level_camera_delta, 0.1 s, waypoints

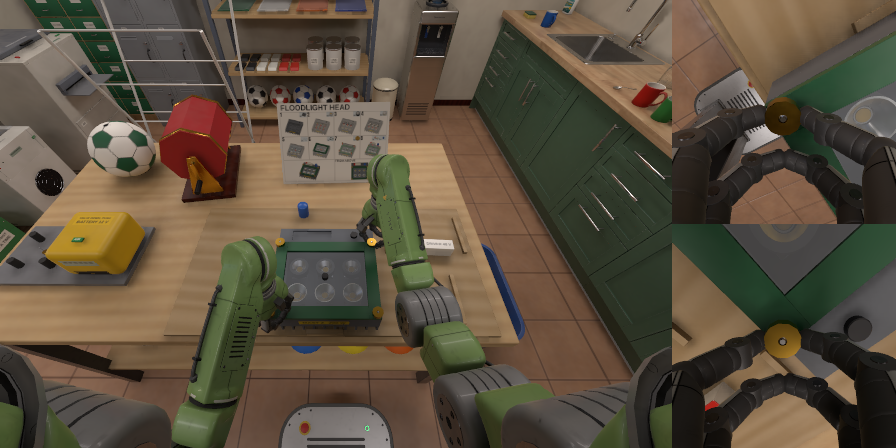R 117 659 468, 0 100 0, -76 0 65, 20, tips 19 -18 146, 18 18 146, -18 5 141, -18 -5 141. L -149 659 238, 0 100 0, 52 0 85, 20, tips 19 17 145, 18 -20 146, -18 -4 141, -18 6 141. Base. Head 0 52. Camera 779, 0 79 62, 100 0 0

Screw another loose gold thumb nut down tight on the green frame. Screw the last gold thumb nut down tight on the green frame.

R502499497500526500485t500532483i500458474m500475483r500525483 L497499497501526500484t500471484i500543475m500526483r500474483 B500500500 E501499
